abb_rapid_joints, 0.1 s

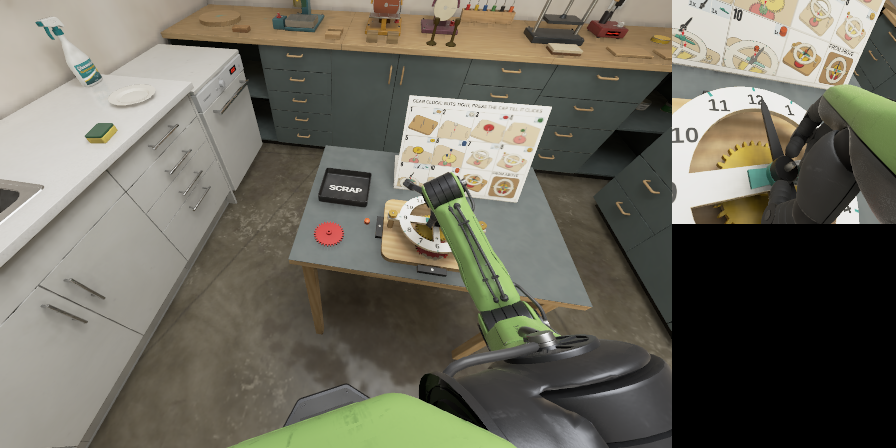R joints 13 33 100 -95 61, 499 -429 79, 0 0 -100, 45 -89 0, 14, tips 17 26 106, 17 66 108, 6 44 74, -10 40 66. Torso joints 771. Base. Camera 122 -21 669, 59 -17 -79, -27 -96 0
MoveAbsJ [13.5,32.6,99.7,-95.3,60.8], vmax, fine, tool0;
g_MoveTo 14.3;
Set_thumb [16.9,25.7,106.4];
Set_index [17.3,66.3,107.7];
Set_middle [6.4,43.6,74.0];
Set_ring [-10.0,39.9,66.0];
Set_torso [771.3];
Set_base [0.0,0.0,0.0];

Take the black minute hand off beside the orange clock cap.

g_MoveTo 10.6;
Set_thumb [17.9,27.7,106.4];
Set_index [18.3,61.3,107.7];
Set_middle [6.4,43.6,74.1];
Set_ring [-10.0,39.9,66.1];
Set_base [0.1,0.0,0.0];
